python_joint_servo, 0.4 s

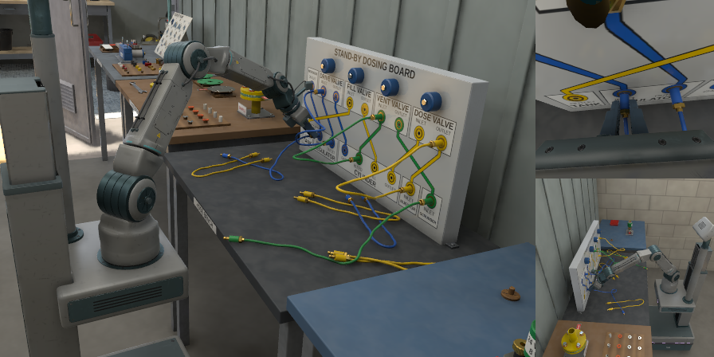R joints -36 34 -17 81 -18 30 42, 727 226 105, 66 -5 -75, -7 -100 1, 14. Torso joints 331. Base. Camera -190 -1175 604, 44 82 -37, 89 -46 4
arm.servo_j([-0.627, 0.598, -0.305, 1.412, -0.320, 0.529, 0.725])
arm.gripper.move(0.014)
torso.move(0.331)
base.move(0.000, 0.000, 0.000)

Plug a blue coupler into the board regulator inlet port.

arm.servo_j([-0.616, 0.577, -0.289, 1.430, -0.310, 0.526, 0.709])
arm.gripper.move(0.000)
base.move(0.001, 0.000, -0.003)
